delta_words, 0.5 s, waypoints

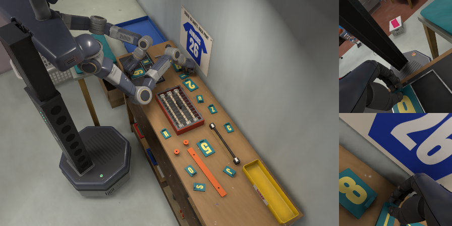R 109 1221 1224, 0 100 1, 88 0 47, 3, tips 15 38 125, 24 55 126, 6 55 125, -10 40 64, -22 39 58. L -228 1210 1209, 5 99 10, 90 -9 43, 3, tips 15 -39 124, 24 -57 125, 6 -57 125, -10 -43 56, -22 -42 51. Base. Camera 1243, 0 80 60, 100 0 0

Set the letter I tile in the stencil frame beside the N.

R down 1 close 3t502514495i499494497m500495497r500500496l501500496 L left 1 down 5 near 2 tipnear 3 tipright 3 close 3t500494498i500503499m500503499r500501500l500500500 B500500500
